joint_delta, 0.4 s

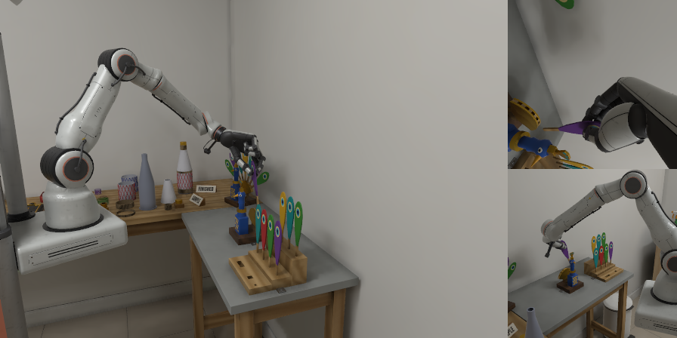R joints -7 26 100 124 -70 -106, 671 -156 264, -24 -75 -62, 94 -33 3, 0, tips 22 57 176, 33 78 178, 9 76 178, -14 61 79, -31 59 72. Torso joints 542. Base. Camera -216 -1137 578, 66 72 -23, 74 -67 0

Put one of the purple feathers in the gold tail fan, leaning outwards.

R399624367561327538501t502517494i498492497m500492496r500500500l501500500 B500500500
